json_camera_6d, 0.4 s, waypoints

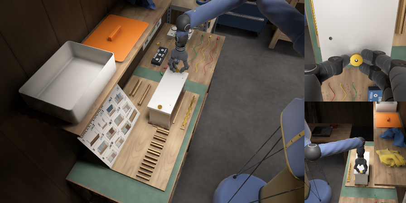R 171 -214 1549, 0 61 80, -89 -35 28, 18, tips 0 -22 176, 15 20 178, -15 18 178. Base. Camera 1332, -1 -61 -79
{"arm": {"position": [0.171, -0.214, 1.549], "rotation": [-0.448, 0.712, -0.540, -0.894, -0.354, 0.275], "gripper": 0.018, "thumb": [0.000, -0.022, 0.176], "index": [0.015, 0.020, 0.178], "middle": [-0.015, 0.018, 0.178]}, "base": [0.000, 0.000, 0.000]}

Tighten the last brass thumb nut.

{"arm": {"position": [0.171, -0.215, 1.548], "rotation": [0.236, 0.769, -0.594, -0.972, 0.190, -0.141], "gripper": 0.025, "thumb": [0.000, -0.024, 0.176], "index": [0.015, 0.024, 0.178], "middle": [-0.015, 0.022, 0.178]}, "base": [0.000, 0.000, 0.000]}
